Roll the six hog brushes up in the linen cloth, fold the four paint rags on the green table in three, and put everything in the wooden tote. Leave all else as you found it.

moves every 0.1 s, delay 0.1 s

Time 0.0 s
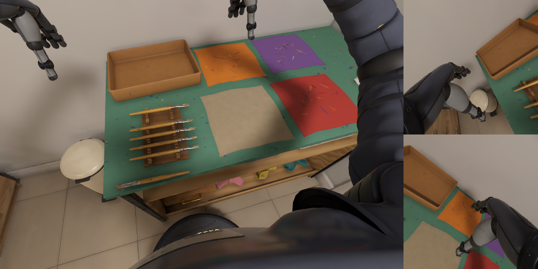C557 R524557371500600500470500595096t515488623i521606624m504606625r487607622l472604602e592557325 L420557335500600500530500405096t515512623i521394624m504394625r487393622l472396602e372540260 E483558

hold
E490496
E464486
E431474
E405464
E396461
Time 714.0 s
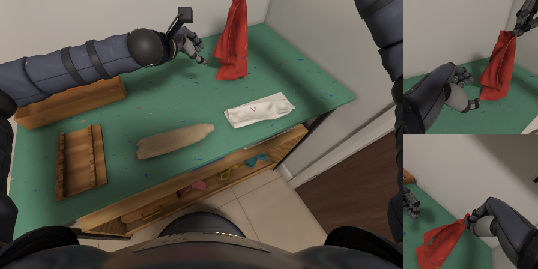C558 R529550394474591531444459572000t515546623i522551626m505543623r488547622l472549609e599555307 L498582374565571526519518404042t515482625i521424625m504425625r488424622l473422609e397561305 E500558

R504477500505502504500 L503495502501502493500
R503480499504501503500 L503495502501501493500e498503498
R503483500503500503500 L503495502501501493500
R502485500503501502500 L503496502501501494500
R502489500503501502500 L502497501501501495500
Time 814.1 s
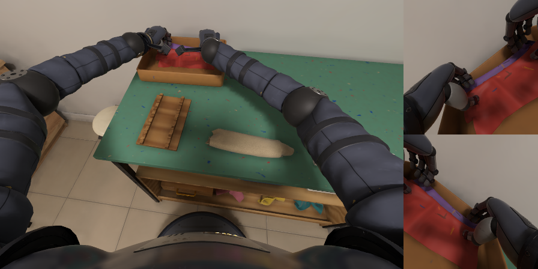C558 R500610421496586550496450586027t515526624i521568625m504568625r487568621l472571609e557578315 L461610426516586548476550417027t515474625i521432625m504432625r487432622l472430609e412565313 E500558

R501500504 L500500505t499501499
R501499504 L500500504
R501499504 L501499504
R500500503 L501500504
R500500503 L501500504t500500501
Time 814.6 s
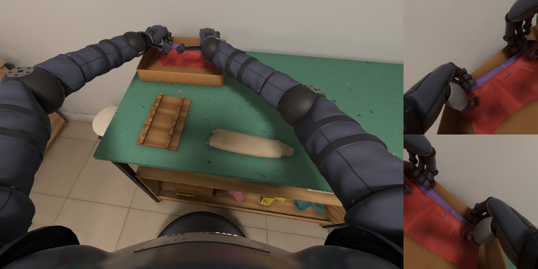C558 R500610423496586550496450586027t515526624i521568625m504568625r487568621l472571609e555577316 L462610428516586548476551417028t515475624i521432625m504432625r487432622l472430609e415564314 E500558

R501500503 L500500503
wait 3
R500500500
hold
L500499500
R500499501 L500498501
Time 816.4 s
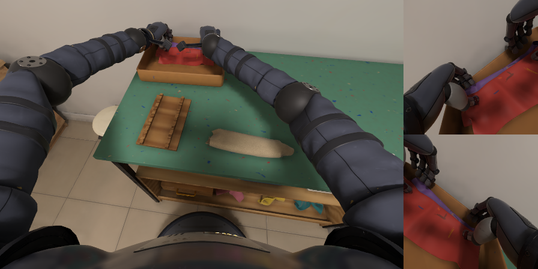C558 R500609426496586550496450586027t515526624i521568625m504568625r487568621l472571609e552575316 L462609431516586548476551417028t515475625i521432625m504432625r487432622l472430609e421560316 E500558

hold
hold
R500494500 L500494500
R501488500 L500488499
R501483498e508491503 L499483497499500500500
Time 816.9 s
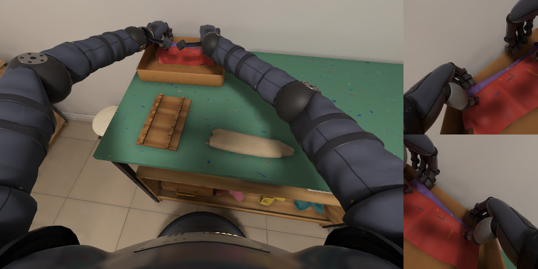C558 R500609426496586550496450586027t515526624i521568625m504568625r487568621l472571609e552575316 L462608432516586548476551417028t515475625i521432625m504432625r487432622l472430609e421559316 E500558

R501480496498501500500 L498481495498499501500
R503479494496501500500 L496479494497499501500
R504479491495500500500 L496480492495500501500
R503480490493500500500 L496480491493500502500
R502479490492500500500 L498480489492500502500
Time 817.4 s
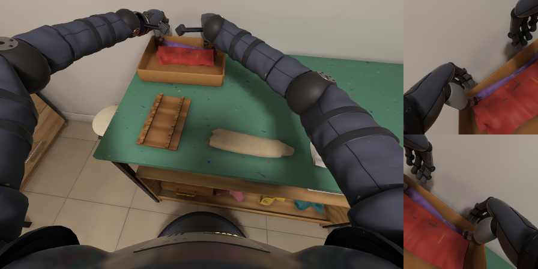C558 R502597423496589545497455589027t515526624i521568625m504568625r487568621l472571609e557570318 L460597428514589543476545414028t515475625i521432625m504432625r487432622l472430609e416551315 E500558

R500480488492500501500 L498480487492500501500e493479497
R499481487492500501500 L498481487492500501500e493481495
R498483487492500501500 L499483486492500501500
R499485487493500501500 L499486486492500501500
R499488488493500501500 L498488488493500501500
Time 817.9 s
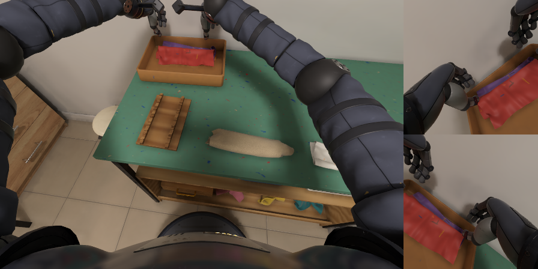C558 R501588417495594533497467594027t515526624i521568625m504568625r487568621l472571609e559563319 L459588422512594530475533409028t515475625i521432625m504432625r487432622l472430609e412541314 E500558

R499490489494500501500 L499489490494500501500
R498492491495500500500 L499491491495500500500
R499494493496500500500 L499494493496500500500
R499497496497500500500 L499497496
R500499499 L500499499499500501500
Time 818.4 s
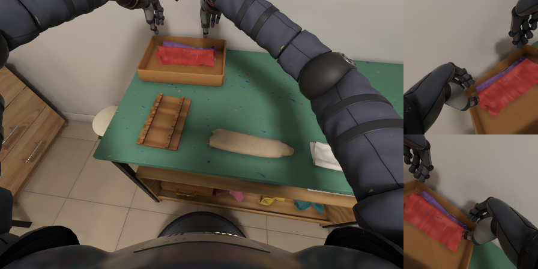C558 R501583410494597522498478597027t515526624i521568625m504568625r487568621l472571609e560560319 L459582416511597520475522406028t515475625i521432625m504432625r487432622l472430609e410537312 E500558

L500500500
hold
hold
B500500493
B500500481
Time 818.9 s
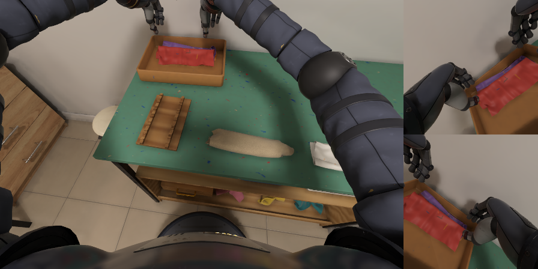C558 R501583410494597521498478598027t515526624i521568625m504568625r487568621l472571609e559560319 L458582415511598519475522406028t515475625i521432625m504432625r487432622l472430609e410537312 E500558

R502500500 L502500500 B500500467
R504500500 L504500500 B500500455
L504500500500501500500 B500500445
B500500437
B500500431
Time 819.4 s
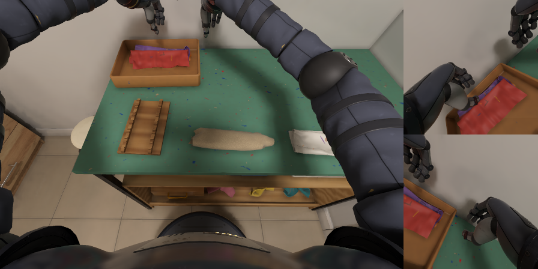C558 R501583410494597521498478598027t515526624i521568625m504568625r487568621l472571609e557560321 L459583415511597519474522406028t515475625i521432625m504432625r487432622l472430609e408537310 E500558

R501500499 L501499500 B500500427
B500500426
R501499500 B500500428
B500500432
B500500439
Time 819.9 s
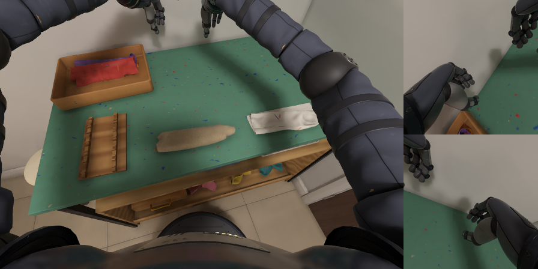C558 R501583410494598521498478598027t515526624i521568625m504568625r487568621l472571609e557560321 L459583416511598519474522406028t515475625i521432625m504432625r487432622l472430609e408537310 E500558

B500500448
R499500499 L499499499 B500500459
R498500499 L498500499 B500500471
B500500484
R497500500 L497500499
